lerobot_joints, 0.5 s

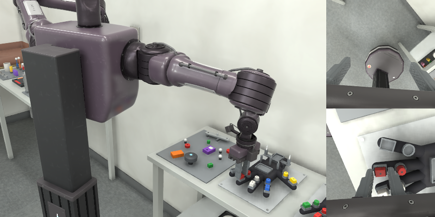R joints 92 102 -120 113 -63 -11 33, 279 -468 72, 1 0 -100, 91 -42 1, 26. L joints 146 53 -140 117 -76 27 166, 424 286 315, 0 0 -100, 39 -92 0, 110. Torso joints 800. Base. Camera -679 -684 747, 79 45 -41, 50 -87 1
{"right_j1.pos": 91.6, "right_j2.pos": 102.2, "right_j3.pos": -120.1, "right_j4.pos": 112.8, "right_j5.pos": -62.9, "right_j6.pos": -11.1, "right_j7.pos": 32.7, "right_grip.pos": 24, "left_j1.pos": 146.1, "left_j2.pos": 53.5, "left_j3.pos": -139.5, "left_j4.pos": 116.8, "left_j5.pos": -75.9, "left_j6.pos": 26.6, "left_j7.pos": 165.6, "left_grip.pos": 100, "t1.pos": 799.7, "forward.pos": 0.0, "left.pos": 0.0, "turn_left.pos": 0.0}

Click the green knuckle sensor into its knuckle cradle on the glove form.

{"right_j1.pos": 93.0, "right_j2.pos": 96.6, "right_j3.pos": -115.8, "right_j4.pos": 115.1, "right_j5.pos": -68.7, "right_j6.pos": -9.8, "right_j7.pos": 42.4, "right_grip.pos": 24, "left_j1.pos": 146.0, "left_j2.pos": 53.4, "left_j3.pos": -139.5, "left_j4.pos": 116.6, "left_j5.pos": -75.9, "left_j6.pos": 26.6, "left_j7.pos": 165.5, "left_grip.pos": 100, "t1.pos": 799.6, "forward.pos": 0.1, "left.pos": 0.0, "turn_left.pos": 0.0}
